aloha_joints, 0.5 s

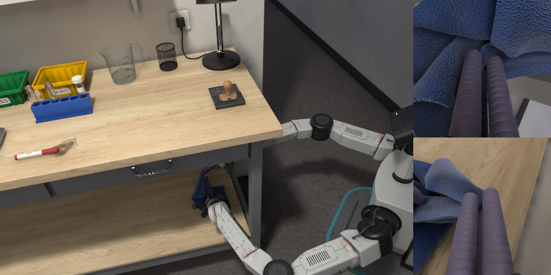R joints 95 4 83 55 84 35 -93, 857 192 393, 57 62 -54, 37 40 84, 8. L joints 72 55 101 84 -70 -34 -102, 814 231 275, 64 -56 -53, 45 -28 85, 9. Torso joints 54. Camera 97 1112 1605, 48 -61 -64, -83 -56 -9
[1.257, 0.954, 1.767, 1.467, -1.224, -0.595, -1.776, 0.08, 1.659, 0.075, 1.447, 0.957, 1.463, 0.609, -1.624, 0.07, 0.054]

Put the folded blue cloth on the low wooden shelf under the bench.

[1.286, 0.970, 1.766, 1.482, -1.200, -0.624, -1.767, 0.04, 1.660, 0.075, 1.447, 0.957, 1.463, 0.609, -1.623, 0.04, 0.054]
